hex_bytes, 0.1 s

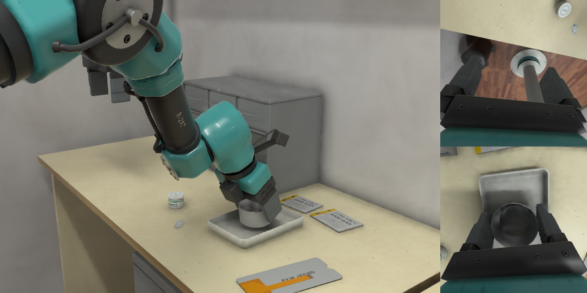R 70 368 846, 37 87 33, 68 0 -73, 66. L -235 177 1000, 0 100 0, 61 0 -79, 94. Camera 414, 0 28 96, 100 1 0

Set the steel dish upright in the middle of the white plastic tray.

7F37FA81B8008008005BE800800800800800800000
